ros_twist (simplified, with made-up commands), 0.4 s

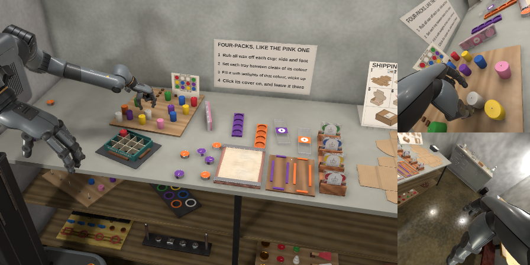R 494 -341 1377, 0 0 -100, 100 0 0, 96, tips 17 -13 122, 29 106 123, 6 107 125, -18 107 121. L 341 645 884, 0 0 -100, -80 -60 0, 26, tips 16 -18 124, 26 -75 125, 6 -44 75, -13 -40 66. Base. Camera 935 -901 1883, -17 79 -58, 98 19 -3

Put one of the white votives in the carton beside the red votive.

right_twist: {linear: {x: 0.000, y: 0.000, z: 0.000}, angular: {x: 0.00, y: 0.00, z: 0.00}}
right_gripper: {position: 0.096}
right_thumb: {thumb_x: 0.000, thumb_y: 0.000, thumb_z: 0.000}
right_index: {index_x: 0.000, index_y: 0.000, index_z: 0.000}
right_middle: {middle_x: 0.000, middle_y: 0.000, middle_z: 0.000}
right_ring: {ring_x: 0.000, ring_y: 0.000, ring_z: 0.000}
left_twist: {linear: {x: 0.001, y: -0.002, z: -0.054}, angular: {x: 0.00, y: 0.00, z: 0.00}}
left_gripper: {position: 0.019}
left_thumb: {thumb_x: 0.000, thumb_y: -0.013, thumb_z: 0.000}
left_index: {index_x: -0.002, index_y: 0.013, index_z: 0.000}
left_middle: {middle_x: 0.000, middle_y: 0.000, middle_z: 0.000}
left_ring: {ring_x: 0.000, ring_y: 0.000, ring_z: 0.000}
cmd_vel: {linear: {x: 0.000, y: 0.000}, angular: {z: 0.000}}
